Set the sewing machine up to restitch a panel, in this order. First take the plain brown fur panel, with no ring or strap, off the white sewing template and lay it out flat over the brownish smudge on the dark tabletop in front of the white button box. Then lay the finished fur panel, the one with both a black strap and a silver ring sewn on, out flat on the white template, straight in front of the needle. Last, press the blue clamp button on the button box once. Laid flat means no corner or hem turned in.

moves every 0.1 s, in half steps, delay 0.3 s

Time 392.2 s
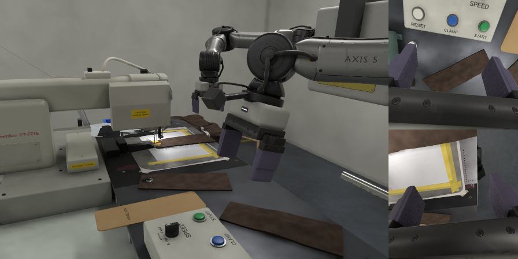C517 R515562519500600500591500541094e533495596 L522550364477597490459500591094e610504342

hold
hold
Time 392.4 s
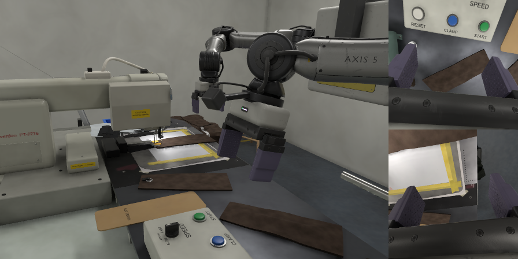C517 R515562519500600500591500541094e533495596 L522550364477597490459500591094e610504342

hold
hold
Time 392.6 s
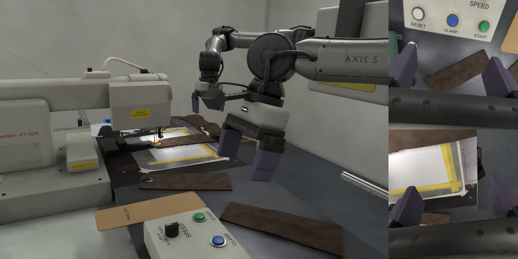C517 R515562519500600500591500541094e533495596 L522550364477597490459500591094e610504342

done
